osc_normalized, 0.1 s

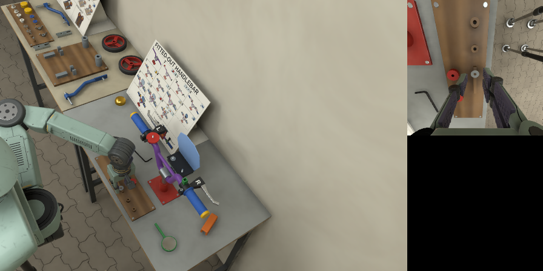R 526 103 51, 0 11 -99, -100 -1 0, 32. Base. Camera 256 -554 1263, 44 45 -78, 82 -56 14

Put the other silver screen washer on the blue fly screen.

[-0.005, 0.005, -0.036, 0.000, 0.000, 0.000, 0.47, 0.000, 0.000, 0.000]
